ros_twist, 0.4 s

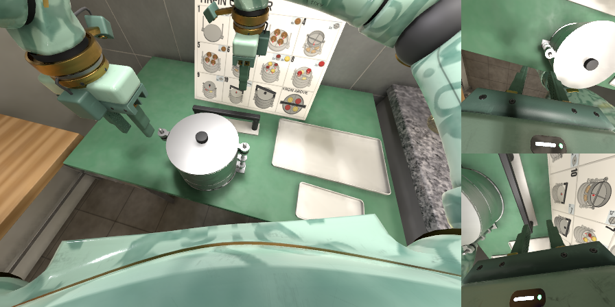R 525 -71 157, 0 0 -100, 96 -27 0, 34. L 358 168 189, 0 -1 -100, -27 -96 1, 42. Base. Camera 157 -5 437, 46 -4 -89, -8 -100 0

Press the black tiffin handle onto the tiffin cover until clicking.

right_twist: {linear: {x: -0.089, y: 0.125, z: -0.088}, angular: {x: 0.00, y: -0.01, z: 0.00}}
right_gripper: {position: 0.034}
left_twist: {linear: {x: 0.003, y: 0.209, z: -0.046}, angular: {x: -0.02, y: -0.01, z: 0.00}}
left_gripper: {position: 0.042}
cmd_vel: {linear: {x: 0.000, y: 0.000}, angular: {z: 0.000}}
